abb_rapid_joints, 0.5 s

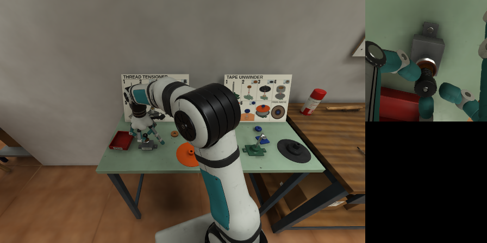R joints -20 21 94 0 65 -99, 573 193 85, 0 0 -100, -50 87 0, 29, tips 0 -23 132, 98 -32 141, 15 18 132, -13 18 131, -98 -32 141. Torso joints 531. Base. Head -17 41. Camera 22 163 645, 72 -22 -66, -30 -96 0
MoveAbsJ [-20.4,21.0,94.0,0.1,64.9,-99.3], vmax, fine, tool0;
g_MoveTo 29.5;
Set_thumb [0.0,-23.1,131.9];
Set_index [97.9,-32.0,141.3];
Set_middle [14.5,17.7,132.2];
Set_ring [-12.9,18.1,131.3];
Set_little [-97.9,-32.0,141.3];
Set_torso [530.6];
Set_base [0.0,0.0,0.0];
Set_head [-17.2,41.3];

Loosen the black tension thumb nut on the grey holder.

MoveAbsJ [-20.5,21.1,93.9,0.0,64.9,-38.8], vmax, fine, tool0;
g_MoveTo 30.8;
Set_thumb [0.0,-23.0,132.9];
Set_index [111.6,-36.1,130.5];
Set_middle [14.6,18.8,131.7];
Set_ring [-13.9,19.1,132.3];
Set_little [-111.6,-36.0,130.5];
Set_base [0.0,0.1,0.0];
